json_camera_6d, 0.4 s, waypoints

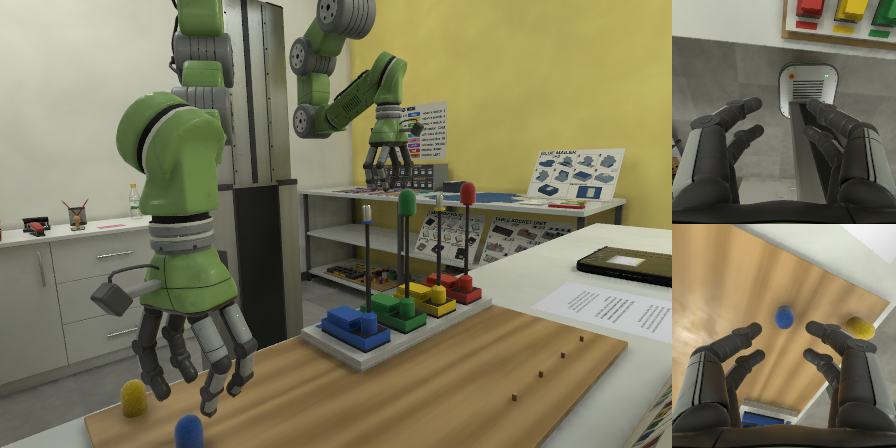R -146 171 413, 3 99 17, -89 -4 45, 48, tips 18 -32 147, 18 32 147, -18 31 147, -18 -32 147. L 127 -95 928, 3 99 17, -72 14 -68, 49, tips 18 33 147, 18 -32 147, -18 -32 147, -18 32 147. Base. Camera 1057, -3 -99 -17
{"right": {"position": [-0.146, 0.171, 0.413], "rotation": [-0.450, 0.163, -0.878, -0.892, -0.044, 0.449], "gripper": 0.048, "thumb": [0.018, -0.032, 0.147], "index": [0.018, 0.032, 0.147], "middle": [-0.018, 0.031, 0.147], "ring": [-0.018, -0.032, 0.147]}, "left": {"position": [0.127, -0.095, 0.928], "rotation": [0.695, 0.096, -0.712, -0.718, 0.140, -0.682], "gripper": 0.049, "thumb": [0.018, 0.033, 0.147], "index": [0.018, -0.032, 0.147], "middle": [-0.018, -0.032, 0.147], "ring": [-0.018, 0.032, 0.147]}, "base": [0.000, 0.000, 0.000]}

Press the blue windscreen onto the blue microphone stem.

{"right": {"position": [-0.145, 0.202, 0.419], "rotation": [-0.450, 0.164, -0.878, -0.892, -0.044, 0.450], "gripper": 0.037, "thumb": [0.018, -0.027, 0.147], "index": [0.018, 0.027, 0.147], "middle": [-0.018, 0.025, 0.147], "ring": [-0.018, -0.027, 0.147]}, "left": {"position": [0.127, -0.095, 0.928], "rotation": [0.695, 0.096, -0.712, -0.718, 0.140, -0.682], "gripper": 0.050, "thumb": [0.018, 0.033, 0.147], "index": [0.018, -0.032, 0.147], "middle": [-0.018, -0.032, 0.147], "ring": [-0.018, 0.032, 0.147]}, "base": [0.000, 0.000, 0.000]}
